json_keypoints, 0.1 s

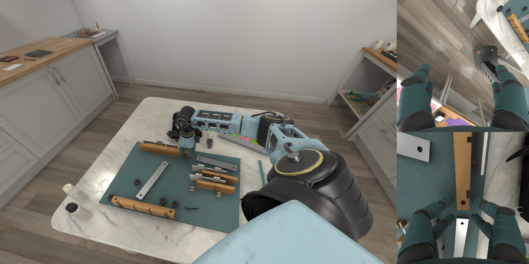R 478 -333 45, 0 0 -100, 58 -82 0, 33, tips 19 -25 131, 19 24 131, -19 24 131, -19 -24 131. L 358 371 475, 0 0 -100, -19 -98 0, 112, tips 19 66 131, 19 -66 131, -19 -66 131, -19 66 131. Base. Head -43 46. Camera 112 -55 654, 51 -48 -71, -68 -73 0
{"right": {"points": [477.9, -333.6, 164.6, 462.3, -311.7, 44.6, 492.9, -355.2, 44.5], "thumb": [18.6, -25.0, 131.3], "index": [18.6, 24.4, 131.0], "middle": [-18.6, 24.5, 131.2], "ring": [-18.6, -24.5, 131.1]}, "left": {"points": [358.3, 370.7, 595.1, 345.9, 306.2, 475.0, 370.9, 435.5, 475.2], "thumb": [18.6, 66.1, 131.0], "index": [18.6, -66.1, 131.0], "middle": [-18.6, -66.1, 131.1], "ring": [-18.6, 66.1, 131.0]}, "base": [0.0, 0.0, 0.000], "head": [-0.750, 0.795]}

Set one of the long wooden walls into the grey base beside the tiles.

{"right": {"points": [478.2, -334.1, 165.2, 463.1, -313.0, 45.2, 492.8, -355.1, 45.1], "thumb": [18.6, -22.6, 131.3], "index": [18.6, 22.1, 131.0], "middle": [-18.6, 22.2, 131.2], "ring": [-18.6, -22.1, 131.1]}, "left": {"points": [358.3, 370.6, 595.1, 346.0, 306.1, 474.9, 371.0, 435.5, 475.2]}, "base": [-0.3, 0.0, 0.000]}
